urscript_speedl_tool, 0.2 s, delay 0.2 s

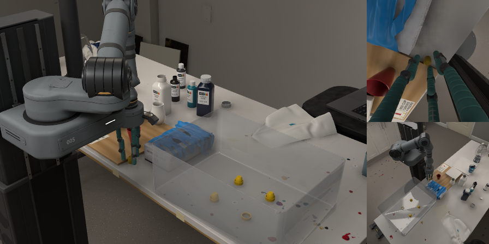R -180 878 1360, 0 100 -1, 41 -1 -91, 40. Base. Camera 904, 0 48 88, 100 0 0

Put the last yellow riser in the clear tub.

speedl(in_tool([-0.002, 0.003, 0.000, 0.00, 0.00, 0.00]), a=5)
rq_move(226)
set_base([0.000, 0.000, 0.00])
